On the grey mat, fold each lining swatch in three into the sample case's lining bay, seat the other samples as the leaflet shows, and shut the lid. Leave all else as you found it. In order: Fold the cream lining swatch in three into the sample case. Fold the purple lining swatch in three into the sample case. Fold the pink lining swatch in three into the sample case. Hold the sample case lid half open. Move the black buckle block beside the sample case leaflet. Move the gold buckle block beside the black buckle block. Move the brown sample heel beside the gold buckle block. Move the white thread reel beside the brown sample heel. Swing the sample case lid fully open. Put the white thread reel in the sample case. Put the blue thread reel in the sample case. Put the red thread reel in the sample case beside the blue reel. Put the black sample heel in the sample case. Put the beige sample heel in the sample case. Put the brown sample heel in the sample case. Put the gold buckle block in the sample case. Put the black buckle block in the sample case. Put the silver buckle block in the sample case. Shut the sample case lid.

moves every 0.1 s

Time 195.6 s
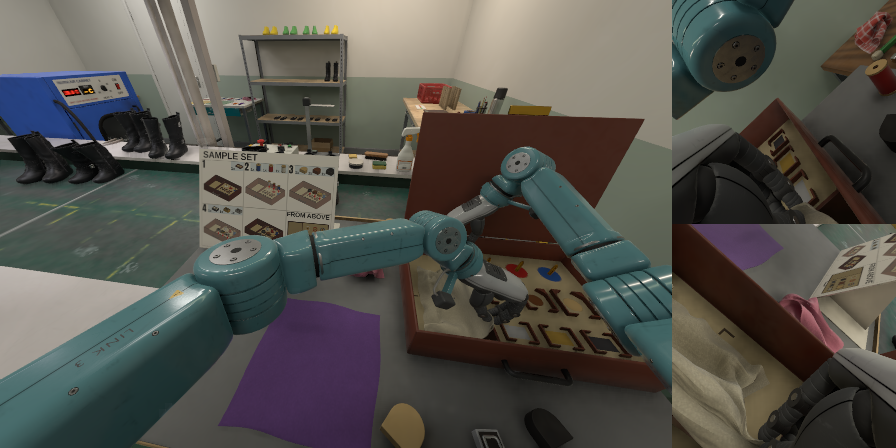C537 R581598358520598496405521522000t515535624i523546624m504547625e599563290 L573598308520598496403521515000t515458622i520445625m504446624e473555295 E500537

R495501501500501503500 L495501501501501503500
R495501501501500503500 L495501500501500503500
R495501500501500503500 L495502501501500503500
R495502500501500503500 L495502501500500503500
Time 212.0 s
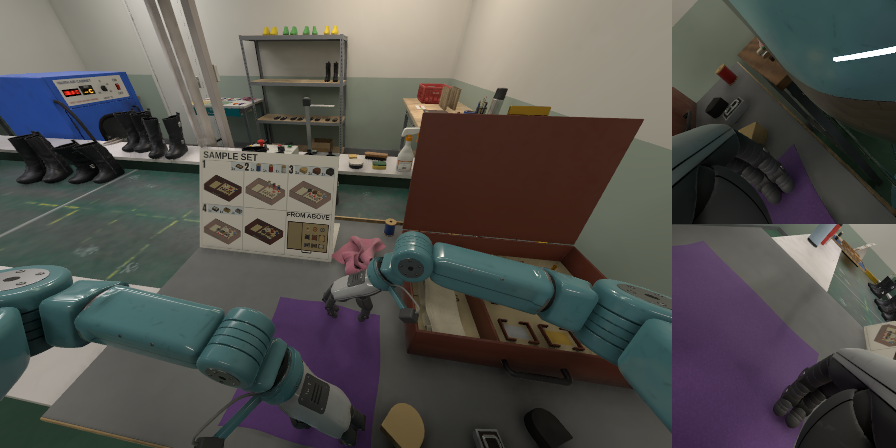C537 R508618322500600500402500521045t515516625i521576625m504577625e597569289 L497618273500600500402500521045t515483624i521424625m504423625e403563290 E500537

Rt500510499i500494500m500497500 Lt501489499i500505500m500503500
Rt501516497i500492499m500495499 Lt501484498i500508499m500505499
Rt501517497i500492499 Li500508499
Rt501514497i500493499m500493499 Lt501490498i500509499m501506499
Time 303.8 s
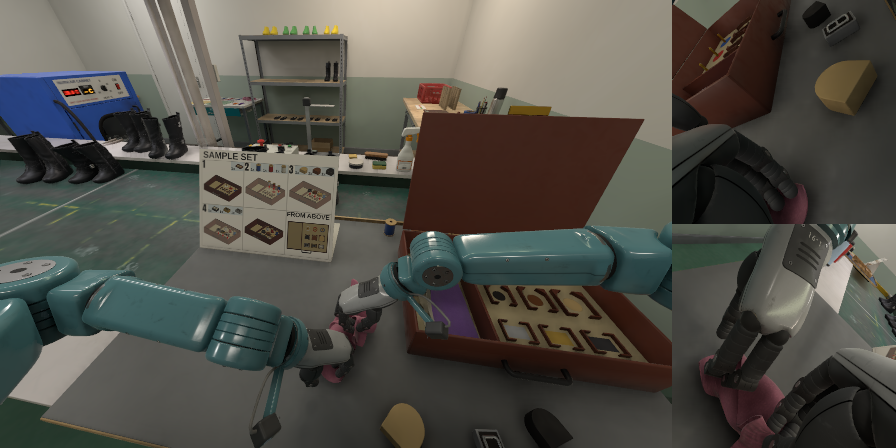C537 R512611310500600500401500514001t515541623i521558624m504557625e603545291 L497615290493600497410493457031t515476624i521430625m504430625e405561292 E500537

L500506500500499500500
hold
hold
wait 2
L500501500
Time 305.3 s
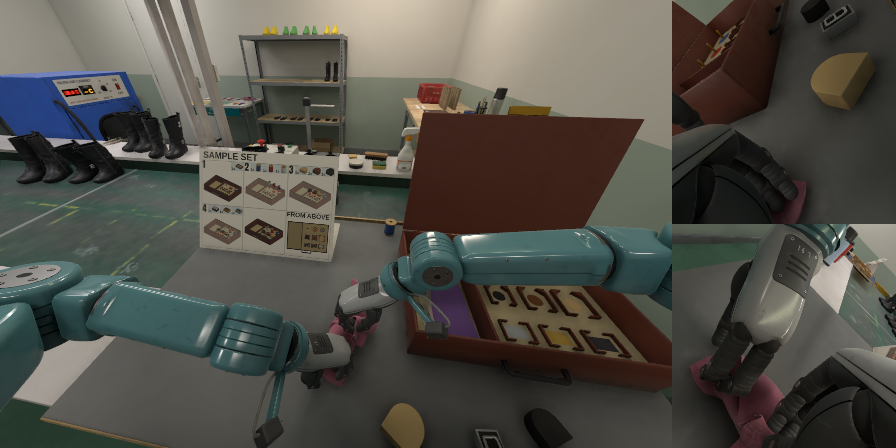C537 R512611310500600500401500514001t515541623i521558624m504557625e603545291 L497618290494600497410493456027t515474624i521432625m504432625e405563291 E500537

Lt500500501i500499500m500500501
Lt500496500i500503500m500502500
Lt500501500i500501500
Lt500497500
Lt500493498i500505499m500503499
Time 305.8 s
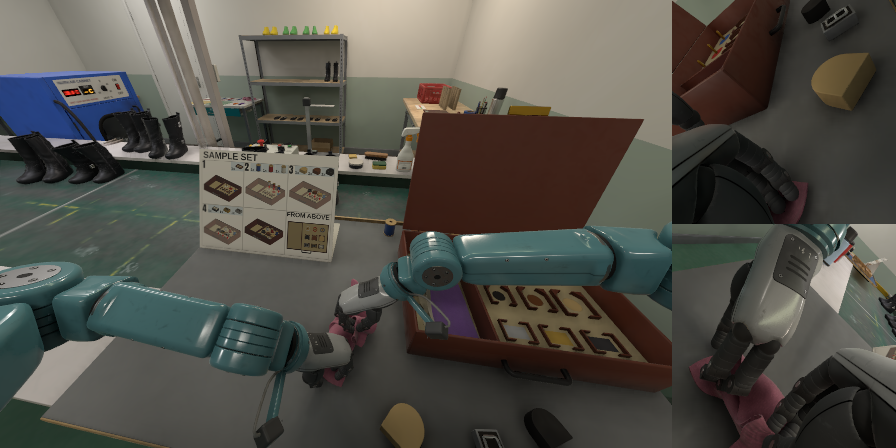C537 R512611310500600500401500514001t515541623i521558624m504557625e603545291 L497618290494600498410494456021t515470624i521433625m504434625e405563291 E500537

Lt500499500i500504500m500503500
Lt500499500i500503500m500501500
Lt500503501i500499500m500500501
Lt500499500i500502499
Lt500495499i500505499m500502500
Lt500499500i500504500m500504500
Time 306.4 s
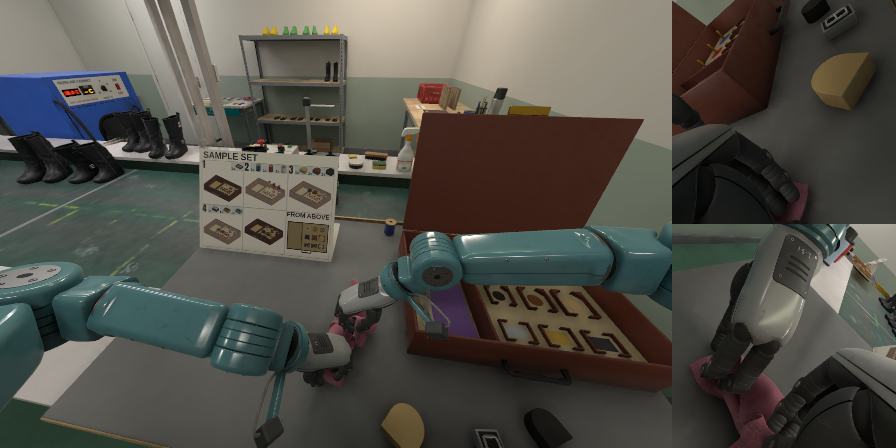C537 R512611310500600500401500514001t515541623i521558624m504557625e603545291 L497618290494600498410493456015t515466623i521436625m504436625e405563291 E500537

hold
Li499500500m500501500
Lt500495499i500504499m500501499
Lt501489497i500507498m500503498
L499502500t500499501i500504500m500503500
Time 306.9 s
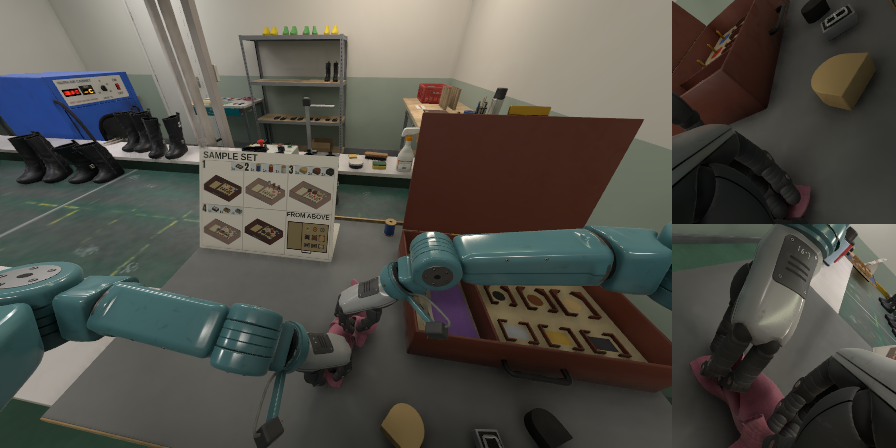C537 R512611310500600500401500514001t515541623i521558624m504557625e603545291 L497618290494600497410493456008t515462623i521438625m504439624e405563291 E500537

Li500503501
L499502500t500504501i500499500m500499500
Lt501494498i500504499m500502499
Lt501487496i499508498m500504499
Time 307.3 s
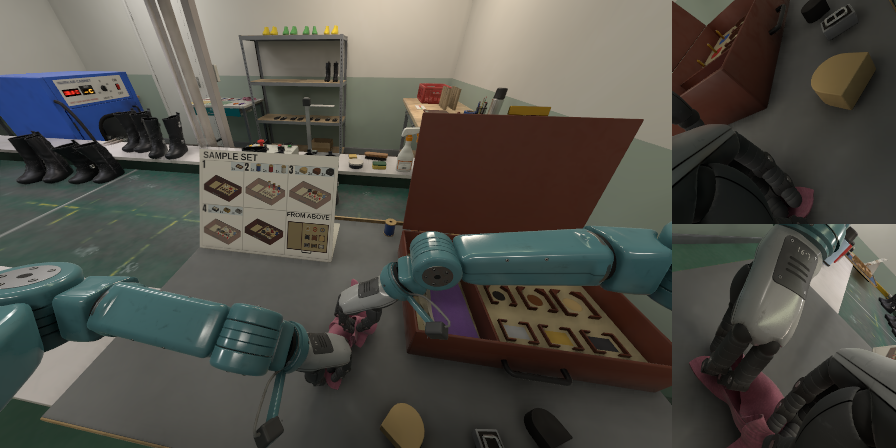C537 R512611310500600500401500514001t515541623i521558624m504557625e603545291 L497618290494600497410493456007t516463624i521440625m504441624e405563291 E500537

L499501499t501487496i499509498
L499502499m500503499
Lm500503499
Li500505498
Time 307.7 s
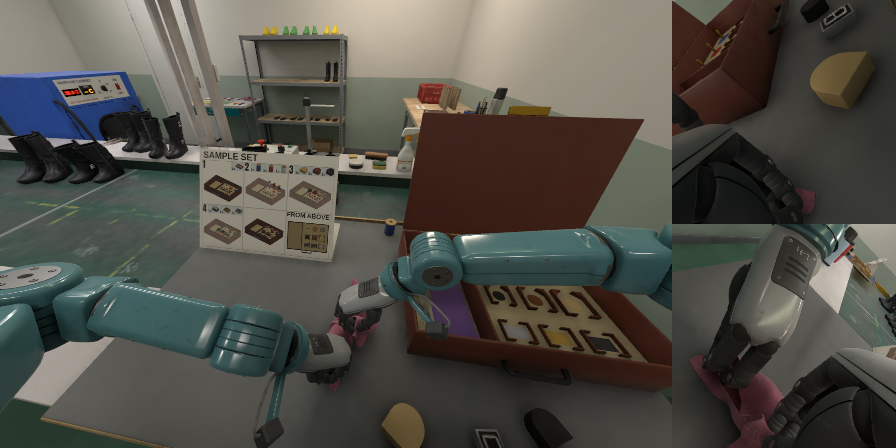C537 R512611310500600500401500514001t515541623i521558624m504557625e603545291 L497618290494600497410493456000t515454621i521445624m504446623e405563291 E500537

Lt501495498
Lm500501500
hold
hold
L500502500
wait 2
L499500500
R500499500 L499498500
R500498500 L500495500
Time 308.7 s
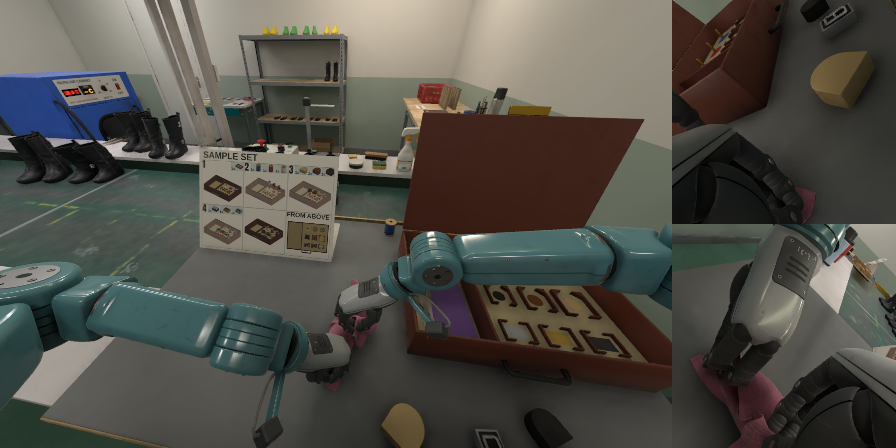C537 R512610310500600500401500514001t515541623i521558624m504557625e603545291 L497618290493600497410493456000t515454621i521445624m504446624e405563291 E500537

R500497500 L500492500
R500496500 L500490500t500507503i500498501m500499501
R500495500 L499490500t500505503i500501501m500502501
R500496500 L499492500500501500500t500503503i500502501m500502501
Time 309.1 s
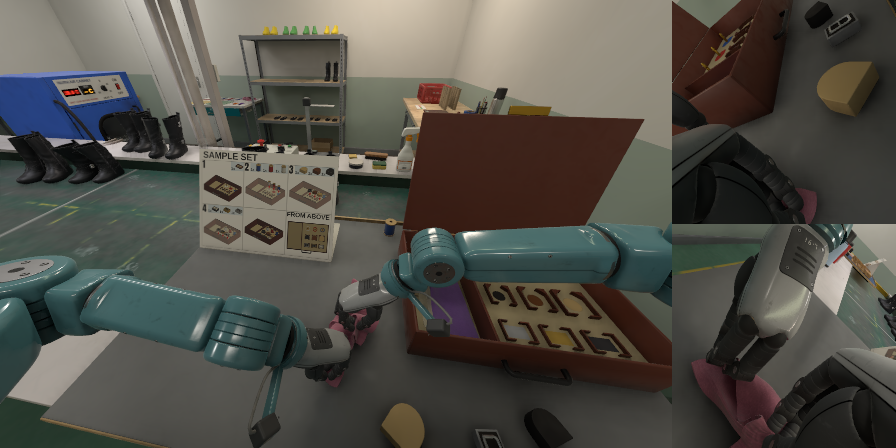C537 R512609310500600500401500514001t515541623i521558624m504557625e603544291 L496614290494600497410493456000t515458624i521445625m504447625e405561292 E500537

L499496500t500499501i500504500m500503501
Li500505500m500502500
Lt501496499i500503499
R500500500499500500500 L500498500500502500500t501497499i500501499m500500499
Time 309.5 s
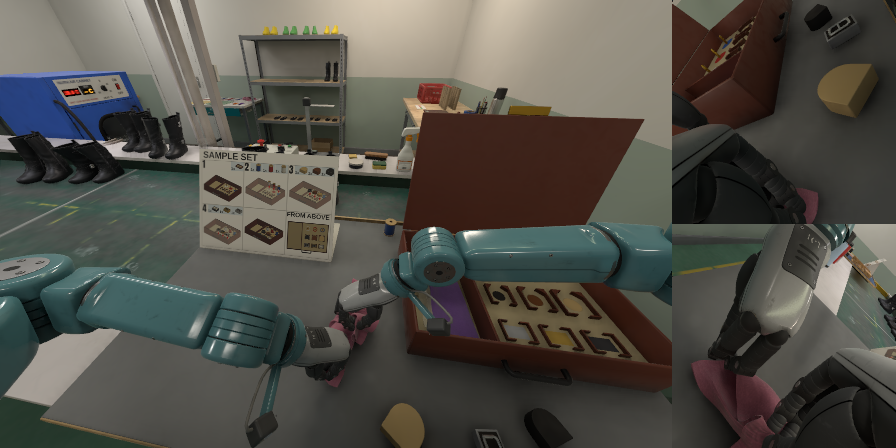C537 R512608310500600500401500514001t515541623i521558624m504557625e604544291 L496613290494600497410493457000t515458624i521447626m504449625e405560292 E500537

R500500500498500500500 L499496500500504499500t500499499m500499500
R500500501496500501500 L498495501500506499500t500506500i500495500m500493500
R500500501496500501500 L498494501500507499500t500505500i500497500m500497500
R500500501495500501500 L498494501501508499500t500507500i500495500m500494500
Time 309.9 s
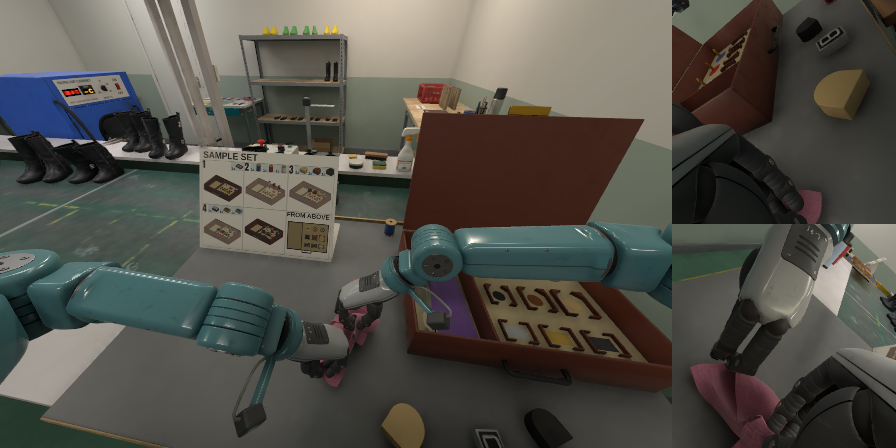C537 R512608310499600495401500514001t515541623i521558624m504557625e603545291 L496611291495600498406495466003t515462624i521444625m504444625e403558291 E500537

R500500500495500501500 L498495501501509498500
R500500501495500500500 L498497502500511498500t500507500i500494500m500493500
R500500502494500500500 L499499503500513498500t500504500m500496500
R500501501494500501500 L501500505500514499500t500506500i500494500m500494500
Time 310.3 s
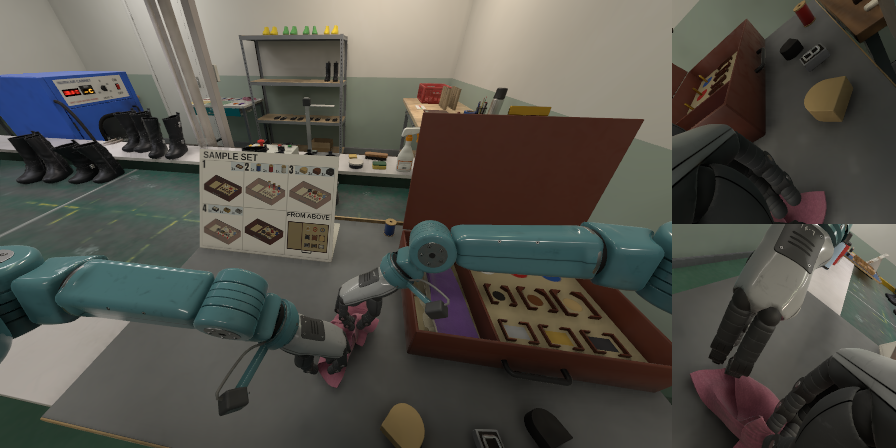C537 R512608310498599486401500514001t515541623i521558624m504557625e603546291 L495610292497600500402497483015t515468624i521438625m504438625e400555290 E500537

R500501501494500501500 L501500507500516499500t500502500i500497500m500497500
R501500501495500501500 L502500508500517499500t500506500i500494500m500494500
L501500509500516498500t500503500i500497500m500497500
L501501506500513498500t500507500i500494500m500494500
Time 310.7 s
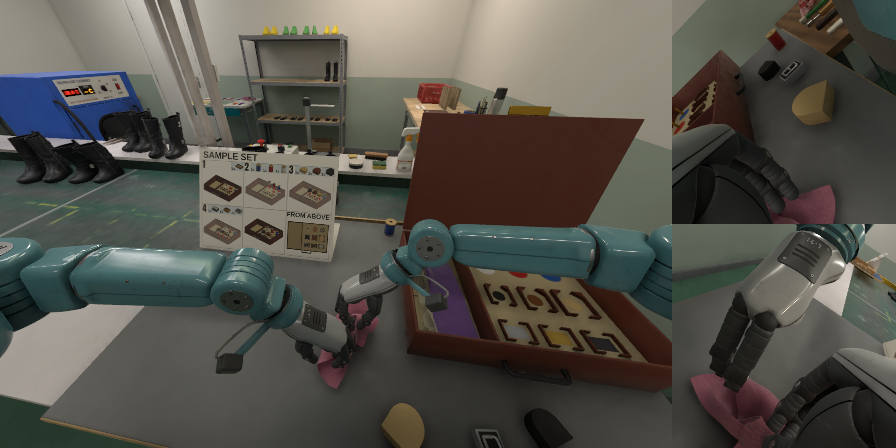C537 R512608310497598481401500514001t515541623i521558624m504557625e602548291 L496609295500600500400500506026t515473624i521432625m504433625e401553291 E500537

L501502504501509499500t501510500i500491500m500491500
R500500500499500500500 L501505502501506500500
L501508501501504500500t500506500
L501510501502503500500e502502501
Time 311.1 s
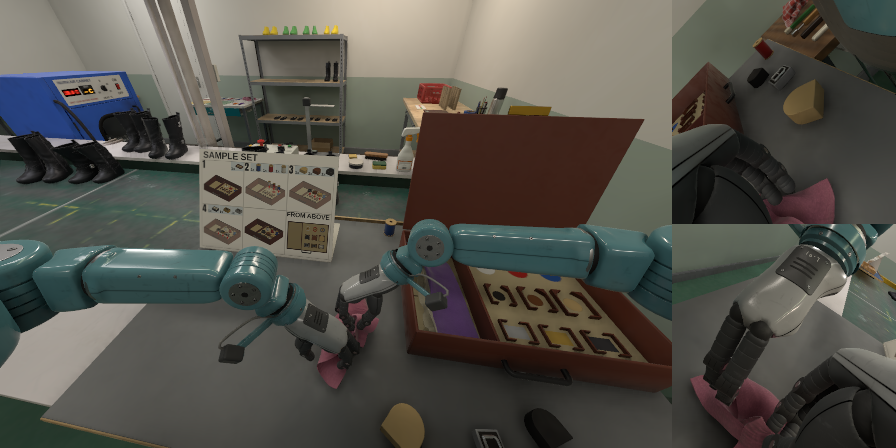C537 R512608310497598480401500514001t515541623i521558624m504557625e602548291 L496612296500600501401500515043t515482624i521424625m504424625e402554291 E500537

L501510501502502500500e502501501
L501509501501502500500
L500509500
L500506500501501500500
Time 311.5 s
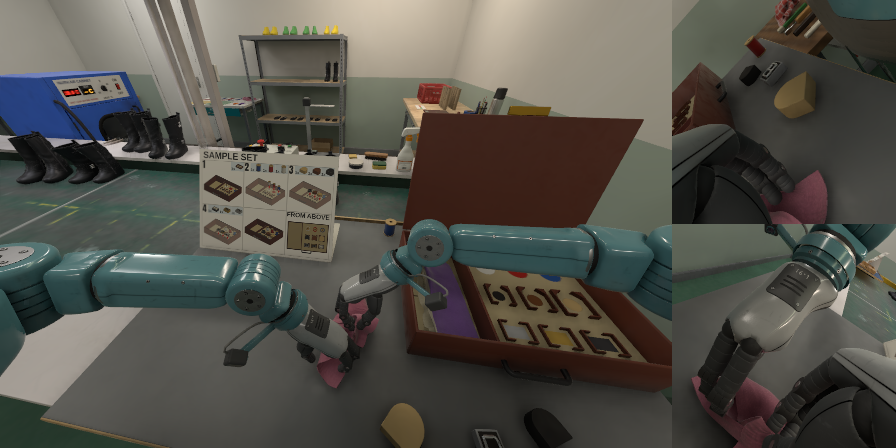C537 R512608310497598480401500514001t515541623i521558624m504557625e602548291 L497616296500600503402500517044t515483624i521424625m504424625e403556292 E500537

hold
hold
hold
L500501500
L500502500
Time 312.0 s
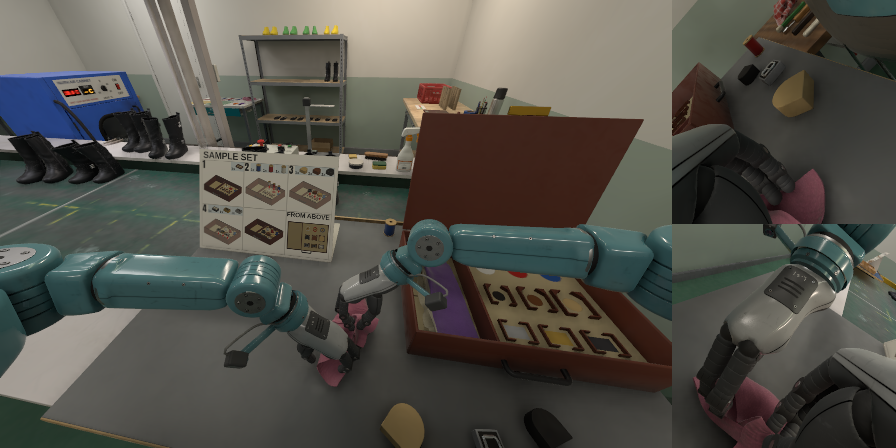C537 R512608310497598480401500514001t515541623i521558624m504557625e602548291 L497617296500600504402500518044t515483624i521424625m504424625e403556292 E500537

L500503500
hold
L500501500
L500501500
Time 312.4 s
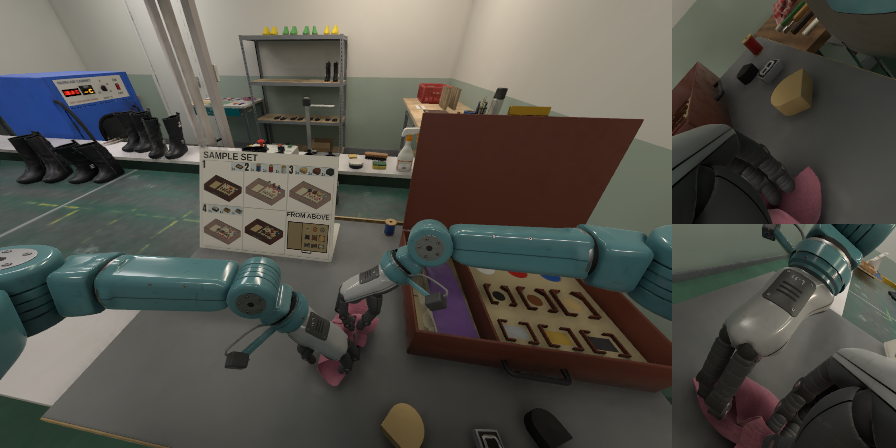C537 R512608310497598480401500514001t515541623i521558624m504557625e602548291 L497617296500600504402500518044t515483624i521424625m504424625e403557292 E500537

hold
L500501500t500499500i500501500
L500501500t500497500
L500502500t500499500i500500501
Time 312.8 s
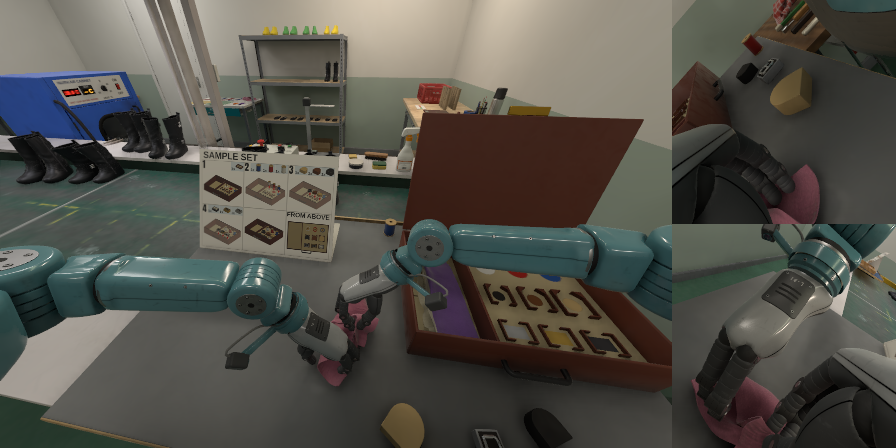C537 R512608310497598480401500514001t515541623i521558624m504557625e602548291 L497618296500600504402500518042t515481624i521424625m504424625e403557292 E500537

Lt500498500i500501500
L500501500t500493499i500505499m500502500
Lt500499501i500502500
L500502500t500497500i500504500m500501500
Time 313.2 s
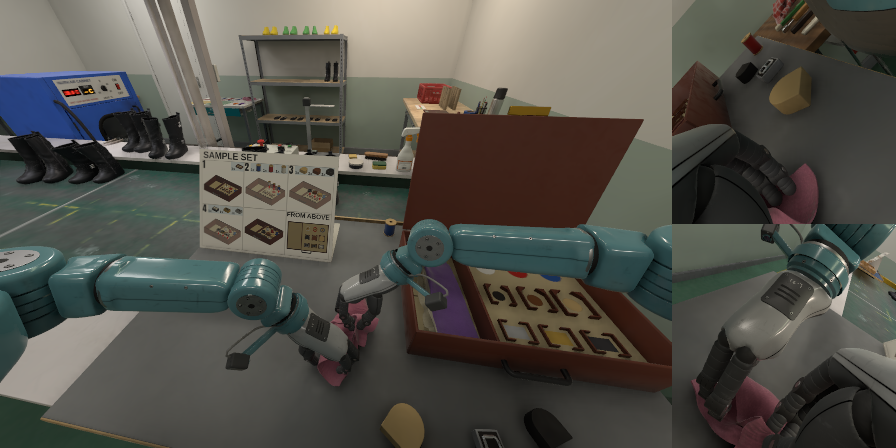C537 R512608311497598480401500514001t515541623i521558624m504557625e602548291 L497618296501600504402500518037t515478624i521427625m504426625e404557292 E500537

Lt500502501i500499501
Lt500499500i499500500
L499502501t500494499i500504499m500502500
Lt500498500i500502500
Lt500498500i500503500m500504500
Lm500504500
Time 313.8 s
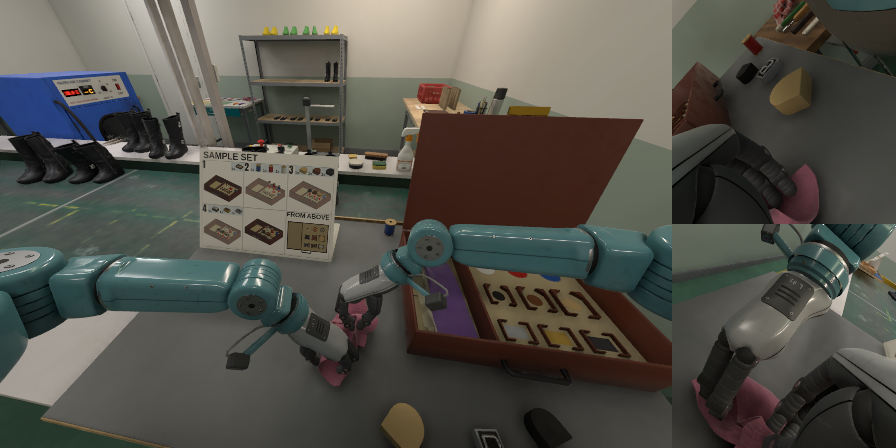C537 R512608311497598480401500514001t515541623i521558624m504557625e602548291 L497618296501600504402500518033t515476624i521428625m504428625e403557292 E500537

Lt500496499m500500501
Lt501491498i500507499m500501500
L499503500t501486497i500510498m500503499
Lt501488497i500510498
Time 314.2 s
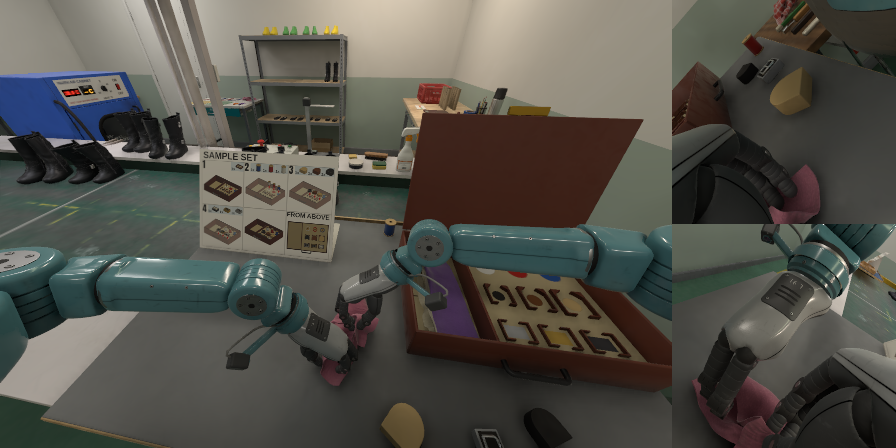C537 R512608311497598480401500514001t515541623i521558624m504557625e602548291 L497618296501600504402500518022t516467623i521430625m504430625e403557292 E500537

Li499509498m500503499
Lt500495499i499507499m500503500
Li500506499
Lm500502500
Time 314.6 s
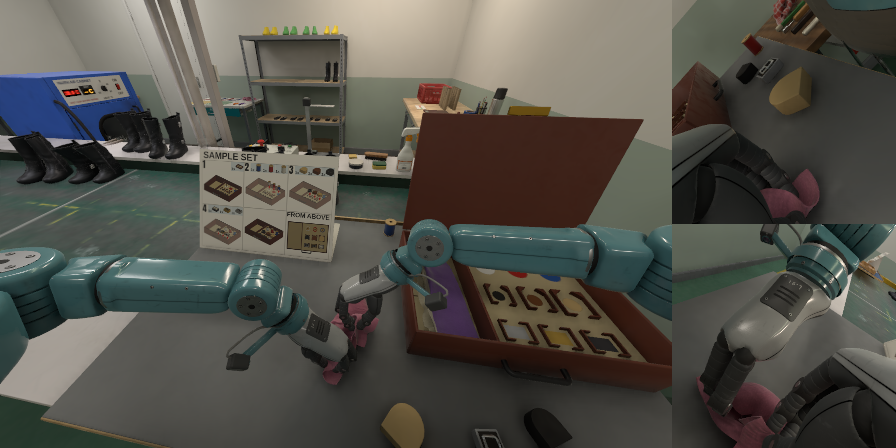C537 R512608311497598480401500514001t516541623i521558624m504557625e602548291 L497618296501600504402500518009t516459621i521437624m504434624e403557292 E500537

Lt500497500i500506499m500503500
Li500506499
L499503500t500497500i500507499m500502500
Lt500497499m500502499
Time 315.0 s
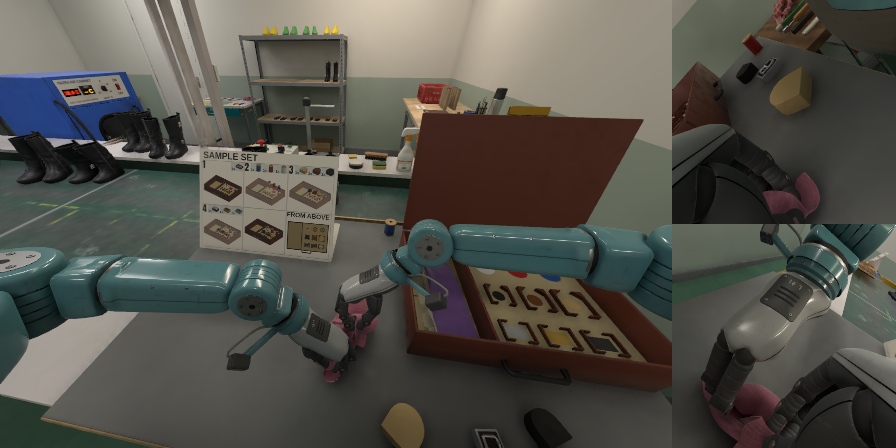C537 R512608311497598480401500514001t516541623i521558624m504557625e602548291 L497618296501600504402500518004t516457621i521439624m504437624e404557292 E500537

Lt500496499i500507498m500503499
hold
Lt501497499m500502500
L498502500
Lt501497499i499506498
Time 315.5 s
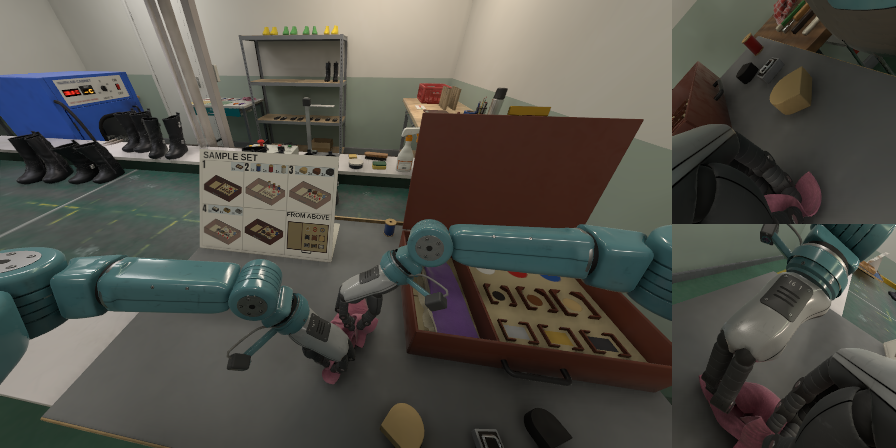C537 R512608311497598480401500514001t516541623i521558624m504557625e602548291 L497618296501600504402500518000t516455621i521441624m504440623e404557292 E500537

hold
L499503500m500501500
hold
L499502501
hold
Li500506499
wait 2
Lt501496499m500501500
hold
L498501500t501495499i499506498
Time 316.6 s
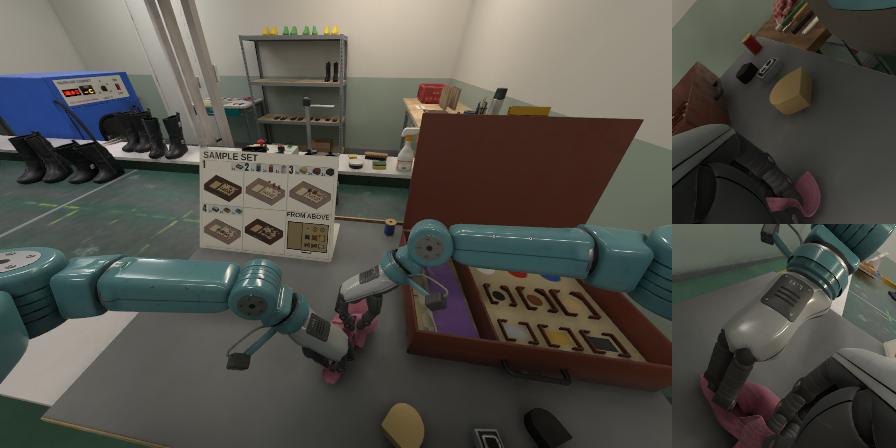C537 R512608311497598480401500514001t516541623i521558624m504557625e602548291 L497618296501600504402500518000t515455621i521442624m504442623e404557292 E500537

R500500501 L498497500m500501500
R500498502 L499493500
R500496503 L500490500t501495498i500507498
R500495503 L501487500m500501500
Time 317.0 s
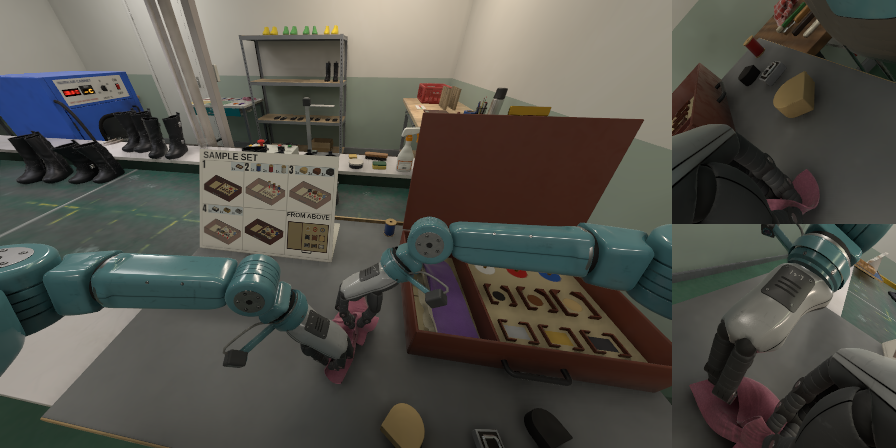C537 R512607311497598480401500514001t516541623i521558624m504557625e602548291 L497615296500600504402500518000t515455621i521443625m504443623e403556292 E500537

R500494504 L501485501
R501491507502501499500 L501483501499500500500t501494498
R501488509504501499500 L502480501
R501484511504500499500 L504478502499499500500
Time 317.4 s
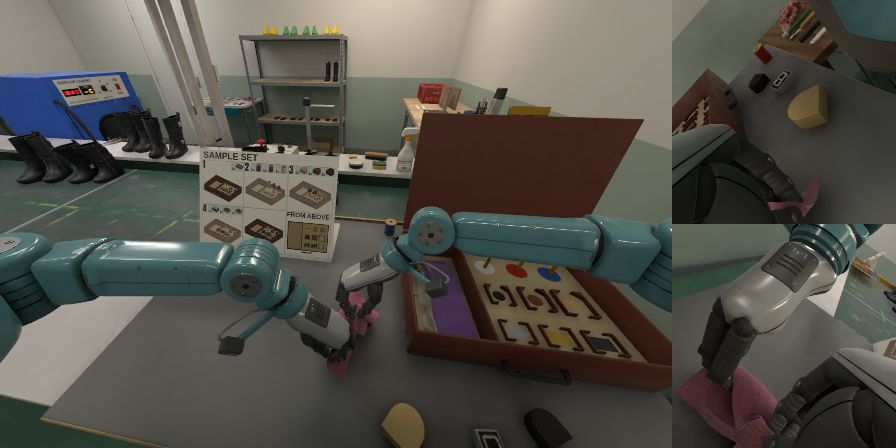C537 R512603315498599483401500515001t515541623i521558624m504557625e602546292 L497607297500600503402500517000t515455622i521443625m504443623e403552292 E500537

R501481514504500499500 L506476503498499500500i499508497m500501500
R501478516505500499500e499485501 L506474504
R501476516505500499500e498484501 L507472504499500500500
R501476514505500499500e498486501 L507472503499499501500
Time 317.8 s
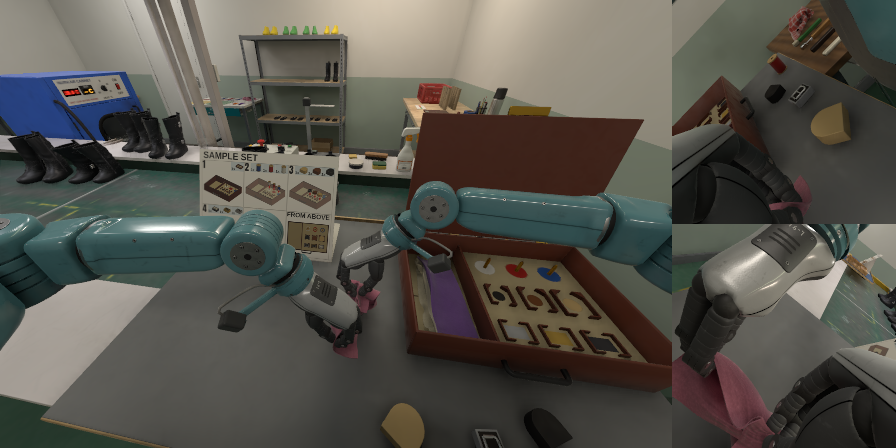C537 R513593321499600490401501514001t515541623i521557624m505557625e601540292 L500596298500600501401500516000t515455622i520443625m504444624e405547294 E500537

R501476512504500500500e499487500 L507471503
R502476511503500500500 L507472503499500500500
R501474510 L507471503
R501474509501500500500 L506472503e508484503
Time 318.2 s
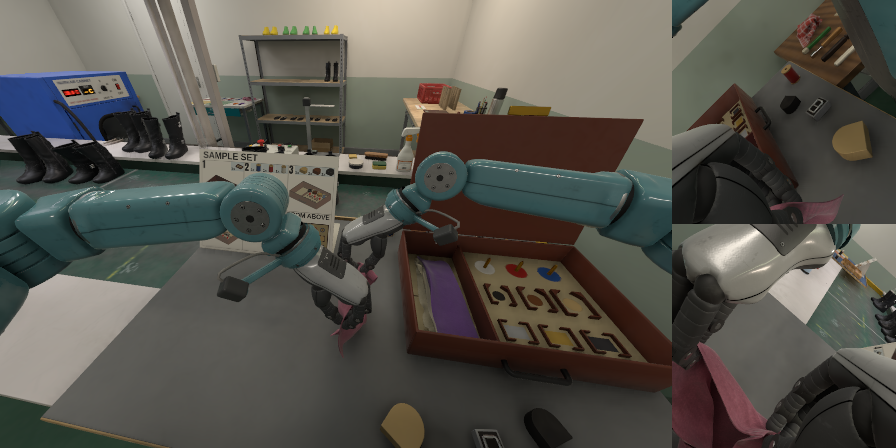C537 R513582326499600494401500514001t515541623i521557624m505557625e600535293 L503583300500600500401500516000t515455622i520443625m504444624e409541296 E500537

R502474510501500499500 L506472503e506482502
R502474509502500499500 L507472504
R501474508 L507472503
R501474508502500500500 L507473503
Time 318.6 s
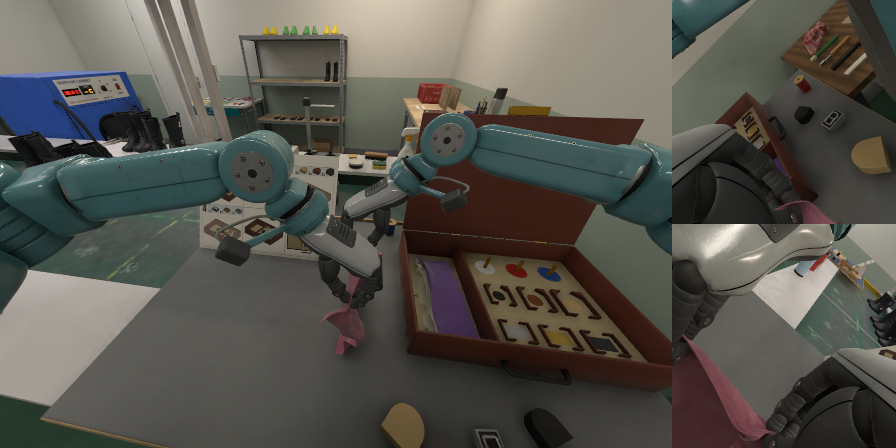C537 R514571330500600496401501514001t515541623i521557624m505557625e598530293 L506571301500600500401500516000t515455622i520443625m504443624e412534297 E500537

R501474507 L506474503
R501475506501500500500i500493498 L506475503
R501476506501500500500e496487499 L506476502
R501478505 L506478502
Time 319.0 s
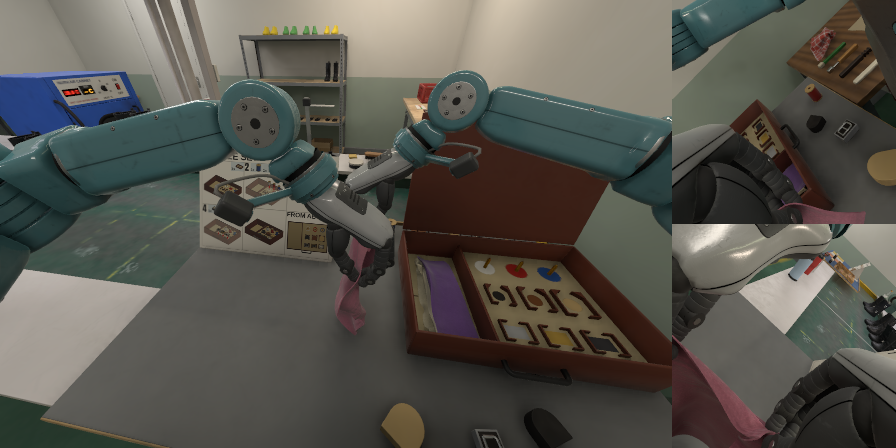C537 R514560332500600498401500514001t516541623i521557625m505557625e596526293 L509560303500600500401500516000t514455622i520443624m504443624e416529298 E500537

R501479504501500500500 L505480502
R501481503502500500500 L505482502
R501483503 L504484502e505489499
R501489502 L503489501
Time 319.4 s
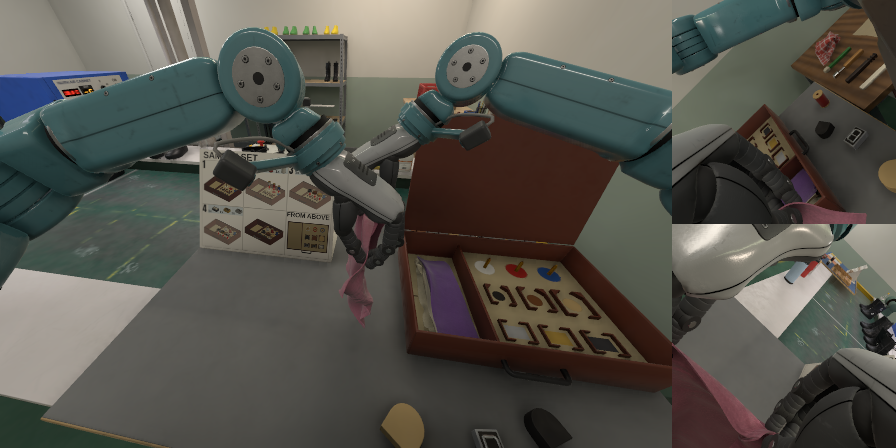C537 R515552333500600499401500514001t516541623i521557625m505557625e595522293 L510553304500600500401500516000t514455622i520444624m504443624e419524298 E500537

hold
hold
hold
hold
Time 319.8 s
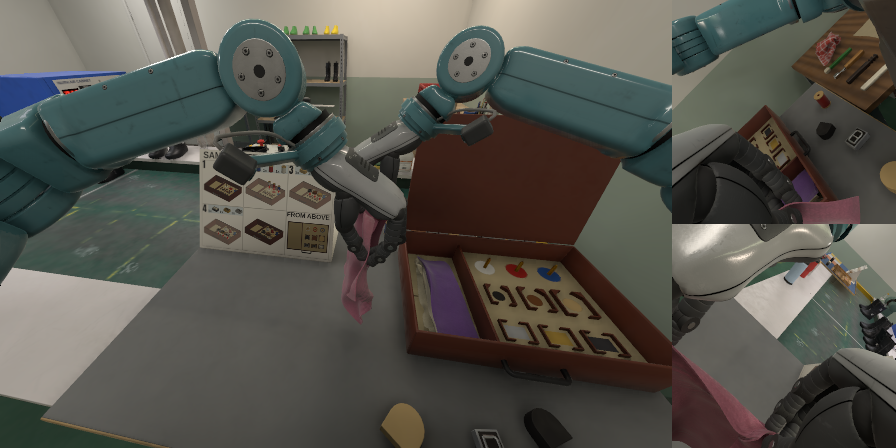C537 R515552333500600499401500514001t516541623i521557625m505557625e595521292 L511552304500600500401500516000t514455622i520444624m504443624e420523298 E500537

hold
hold
hold
hold
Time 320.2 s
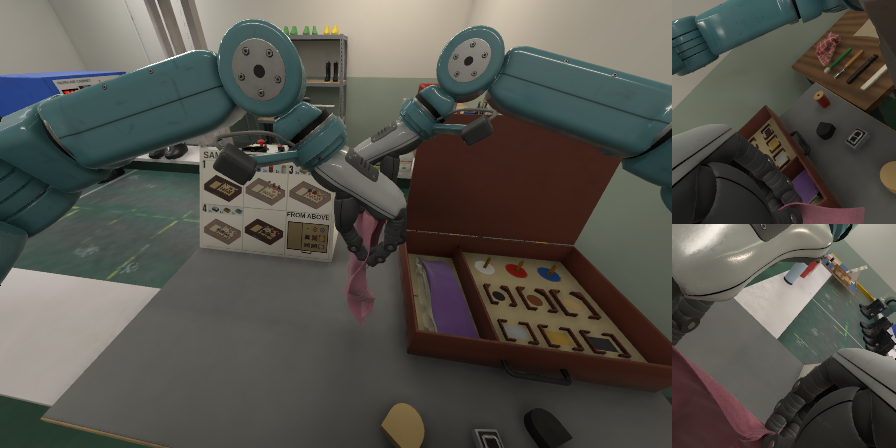C537 R515552333500600499401500514001t516541623i521557625m505557625e595521292 L511552304500600500401500516000t514455622i520444624m504443624e420523298 E500537

hold
hold
hold
hold
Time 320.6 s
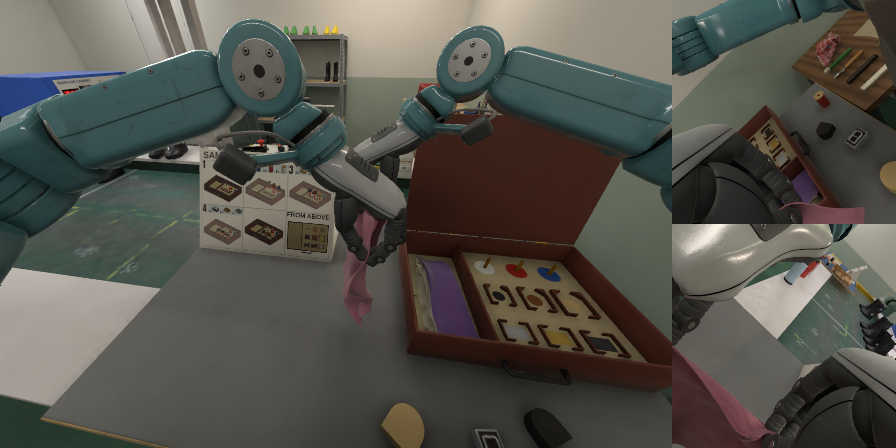C537 R515552333500600499401500514001t516541623i521557625m505557625e595521293 L511552304500600500401500516000t514455622i520444624m504443624e420523298 E500537

hold
hold
hold
hold
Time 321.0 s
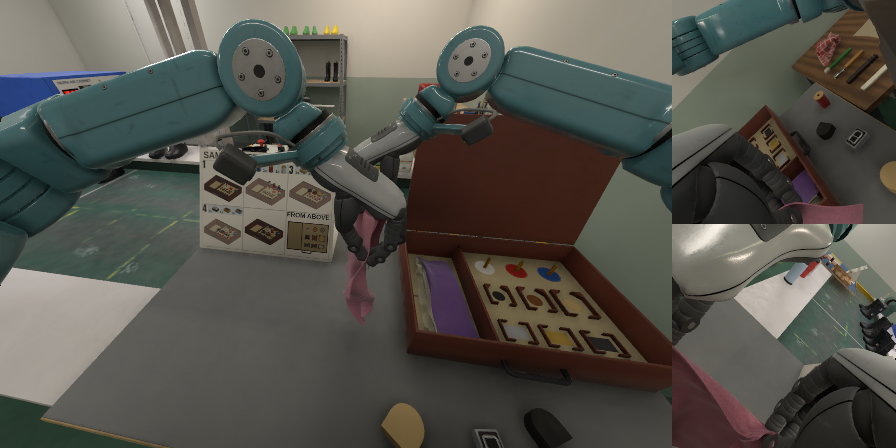C537 R515552333500600499401500514001t516541623i521557625m505557625e595521293 L511552304500600500401500516000t514455622i520444624m504443624e420523298 E500537

hold
hold
hold
hold
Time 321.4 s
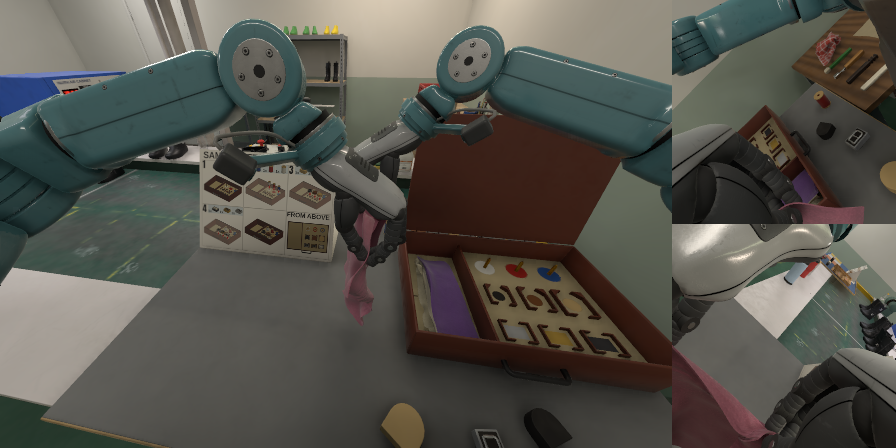C537 R515552333500600499401500514001t516541623i521557625m505557625e595521293 L511552304500600500401500516000t514455622i520444624m504443624e420523298 E500537

hold
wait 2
R500501500500498500500
R500502499500496500500 L500502499
R500503498500494500500 L500502498
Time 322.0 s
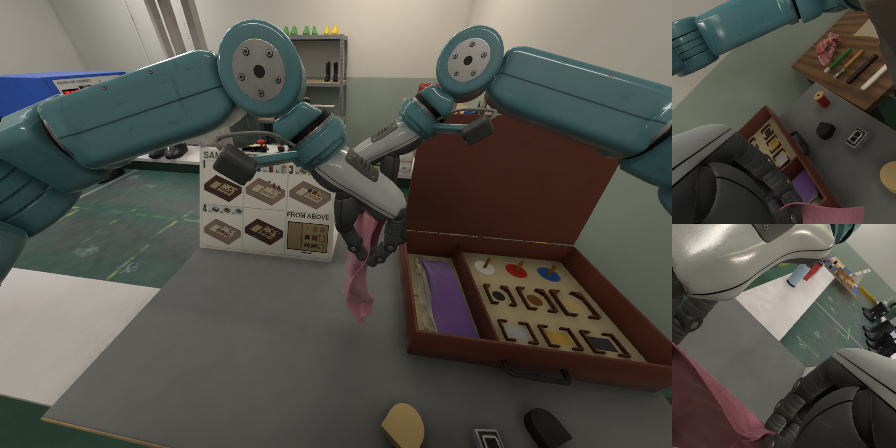C537 R515552333500600499401500511001t516541623i521557625m505557625e594522293 L511552303500600500401500516000t514455622i520444624m504443624e420523298 E500537

R501503498500492500500 L499501498
R501503498500491500500 L499501498
R500503498500491500500 L500501498t502493498
R500503497500490500500 L500502497
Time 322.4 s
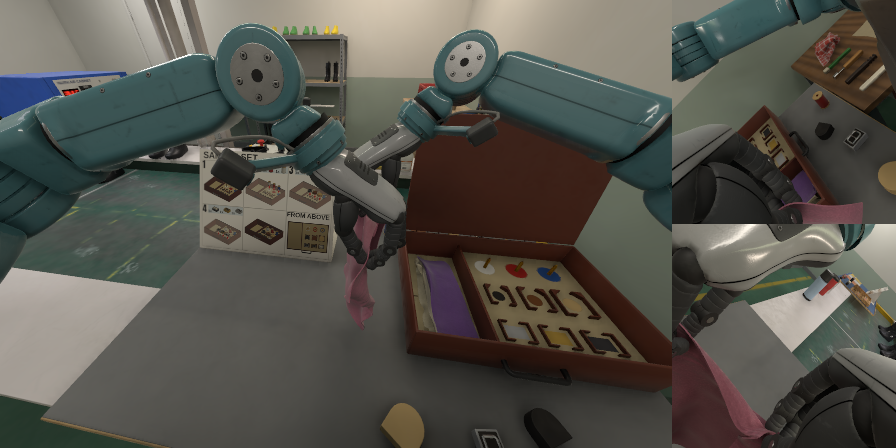C537 R515553332500600499400500498001t516541623i521557625m505557625e593524294 L510553303500600500401500516000t514455622i520443624m504443624e419523298 E500537

R500503496500490500500
R501503496500489499500 L499501498m500502499
R501503496500489500500e496500502 L500501497
R500503496500489500500 L500501497
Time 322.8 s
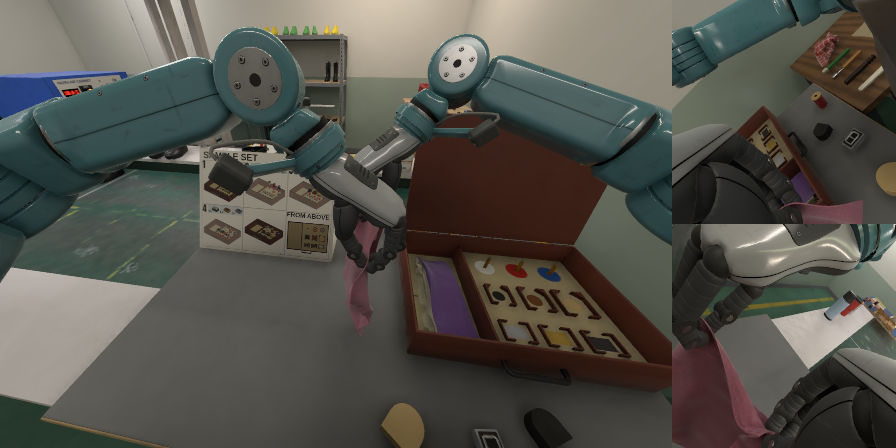C537 R515554330500600499402500482001t516541623i521557625m505557625e591525295 L510553301500600500401500516000t514455622i520443624m504443624e419524298 E500537

R500503496500488500500 L500501497501501500500
R500503496500488500500 L499501497
R500503496500488500500 L499501497
R500503496500487500500 L500501497
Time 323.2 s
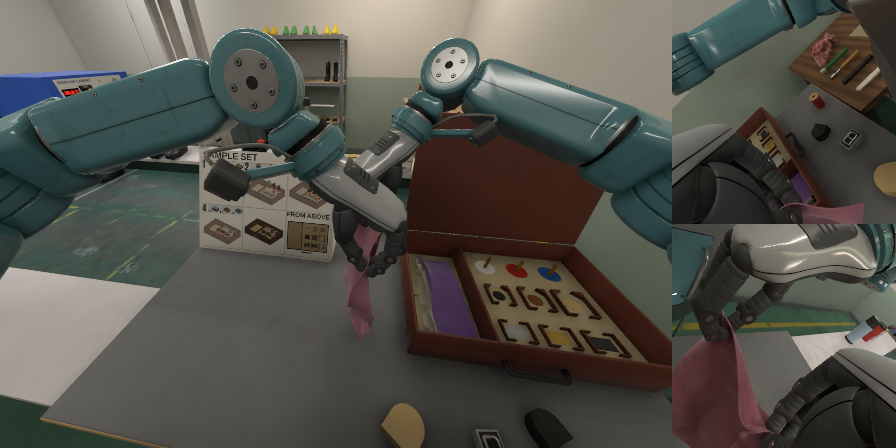C537 R515555328500600499406500465001t516541623i521557625m505557625e588526297 L510554300500600501401500517000t514455622i520443624m504443624e419524297 E500537

R501503496500487500500 L500501497
R501503496500488500500 L499502497
R500503496500489500500 L499502497
R500503496500489500500 L499501497
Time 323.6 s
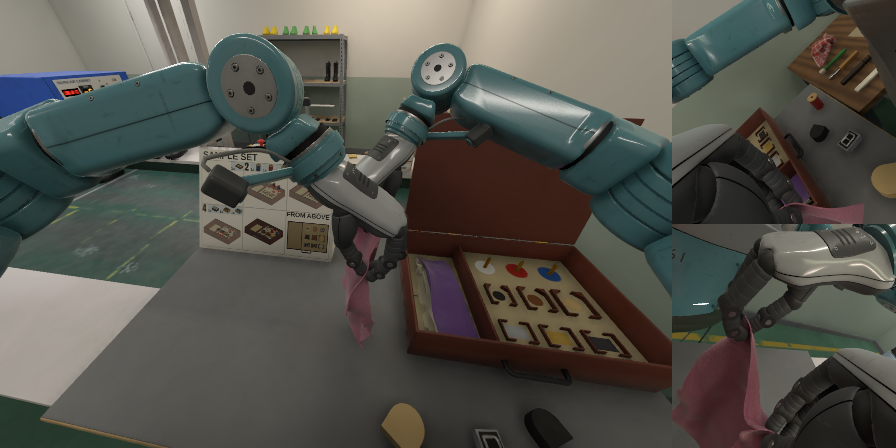C537 R516556327500600500414500448001t516541623i521557625m505557624e585528298 L510554299500600500401500517000t514455622i520443624m504443624e418524297 E500537

R501503496500488500500 L500501498
R501503496500489499500 L500501498500501500500
R500502497500490499500 L500501497
R500502497501490500500e495499501 L500501497
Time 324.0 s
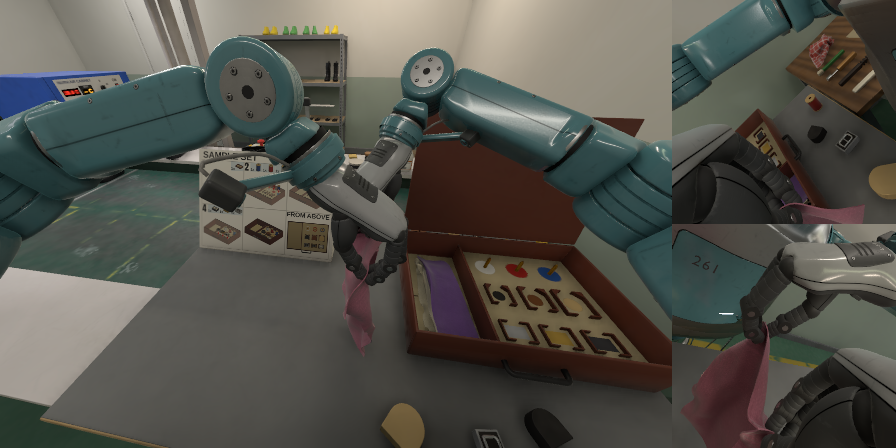C537 R516557325501600500424500435001t517541623i521557625m505557624e582529299 L510555298500600500402500518000t514455622i520443624m504443624e418524297 E500537

R500502497501490500500 L500501498
R501502497500491500500 L500501498
R500502497499492500500
R500502497500493500500 L499500498
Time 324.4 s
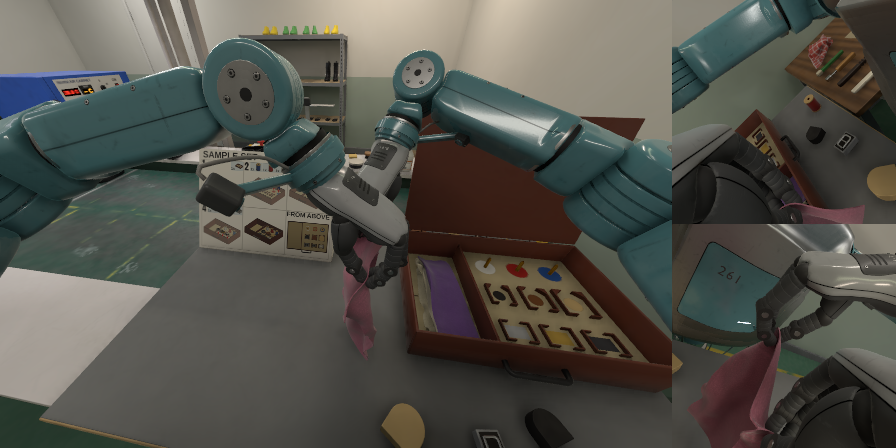C537 R516558324500600500434500425001t517541623i521557625m505557624e580529300 L510555297500600500402500518000t514455622i520443624m504443624e418524297 E500537

R500501498500494500500
L500500499
hold
hold
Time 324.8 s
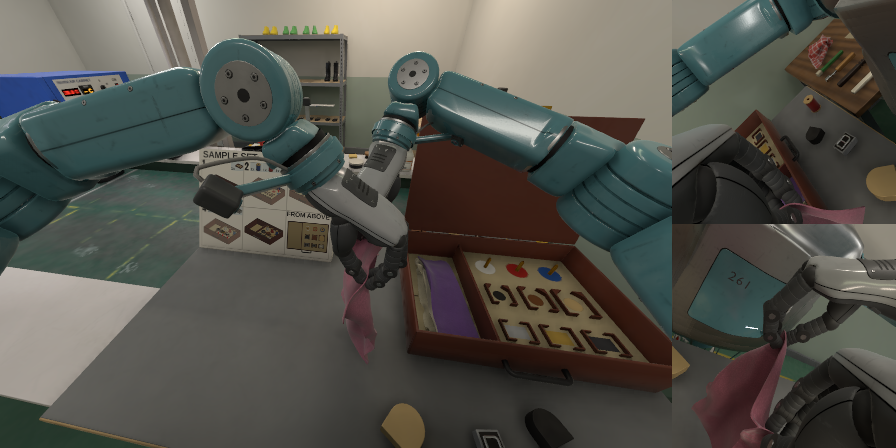C537 R516558323500600500438500422001t517541623i521557625m505557624e579529300 L510555296500600500402500518000t514455622i520443624m504443624e417524297 E500537

hold
hold
hold
hold
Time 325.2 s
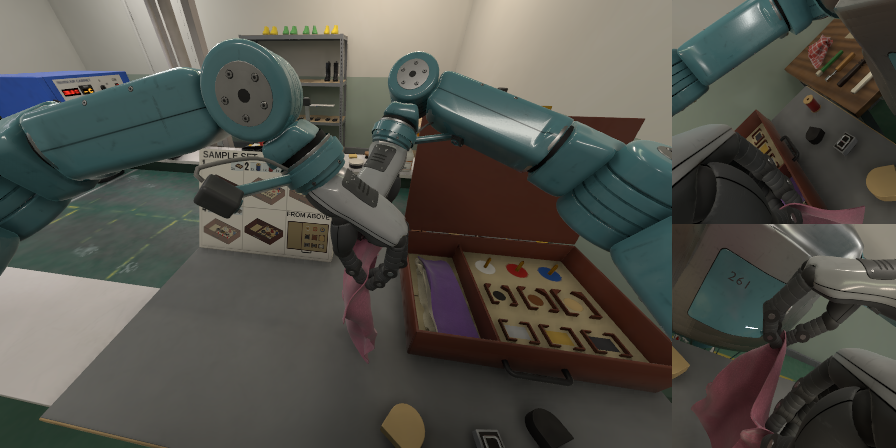C537 R516558323500600500438500422001t517541623i521557625m505557624e578529300 L510555296500600500402500518000t514455622i520443624m504443624e418524297 E500537

hold
hold
hold
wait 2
R500502500 L500503500
